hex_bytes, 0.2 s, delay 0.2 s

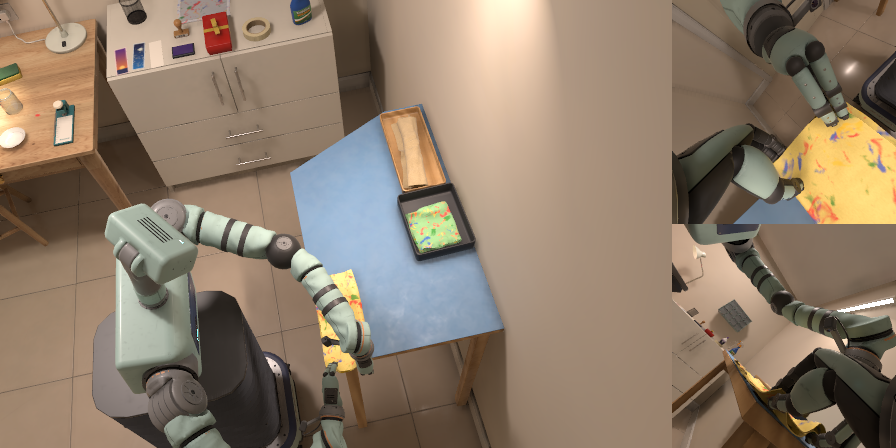R -150 1596 530, 6 57 82, 4 -82 57, 0, tips 12 31 105, 17 42 105, 3 41 107. L -66 1592 557, -2 82 58, -27 -56 78, 22, tips 13 -22 104, 18 -57 105, 4 -56 105. Base. Camera 1616, -7 85 52, 100 9 0

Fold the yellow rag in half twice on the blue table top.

800800800800800800FF88008008008008008008008008007FC7FD7FB800800800DE68017EC80080081C800800824801800800800
